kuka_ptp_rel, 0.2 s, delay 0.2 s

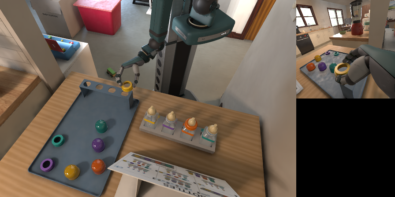R joints 75 38 137 -58 60, 228 -487 177, 65 -42 -63, -48 -87 9, 46, tips 15 16 124, 21 75 125, 4 78 126. Torso joints 708. Base. Camera 773 -640 812, -54 26 -80, 42 91 2

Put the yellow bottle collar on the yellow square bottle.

PTP_REL {A1 -5.09, A2 -1.95, A3 -0.72, A4 2.58, A5 0.27}
GRIP(30.6)
